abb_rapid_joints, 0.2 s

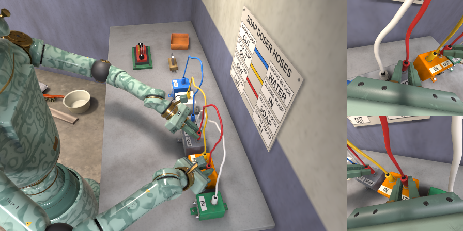R joints 70 44 -67 78 -113 36 -15, 700 -227 959, 71 46 -54, 54 -84 -1, 16. L joints 71 4 -67 62 -159 47 16, 701 -66 949, 70 -46 -54, -55 -84 0, 16. Torso joints 314. Base. Camera 524 -644 1690, 10 68 -73, 99 -15 0
T_ROB_R: MoveAbsJ [70.3,44.4,-67.3,77.7,-113.4,36.2,-14.8], vmax, fine, tool0;
T_ROB_R: g_MoveTo 16.0;
T_ROB_L: MoveAbsJ [70.6,4.3,-66.6,62.2,-159.3,47.2,15.7], vmax, fine, tool0;
T_ROB_L: g_MoveTo 16.0;
Set_torso [313.6];
Set_base [0.0,0.0,0.0];

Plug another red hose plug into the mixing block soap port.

T_ROB_R: MoveAbsJ [69.2,43.8,-67.2,76.6,-112.7,35.0,-15.8], vmax, fine, tool0;
T_ROB_R: g_MoveTo 0.0;
T_ROB_L: MoveAbsJ [69.9,3.7,-66.7,60.7,-159.1,46.0,15.5], vmax, fine, tool0;
T_ROB_L: g_MoveTo 0.0;
Set_base [0.0,-0.1,0.0];
